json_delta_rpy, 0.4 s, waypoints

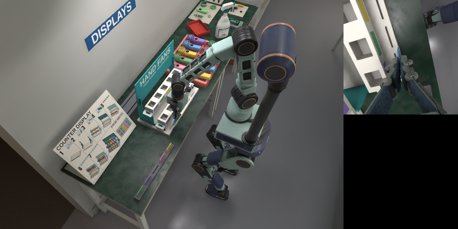R 330 165 98, 1 1 -100, -100 5 -1, 2. Base. Camera -27 914 1266, 27 -52 -81, -89 -46 0

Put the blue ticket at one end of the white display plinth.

{"arm": {"position": {"x": 1.2, "y": -153.6, "z": -4.4}, "rotation": {"roll": -0.6, "pitch": -1.2, "yaw": 0.6}, "grip": 0.00}}
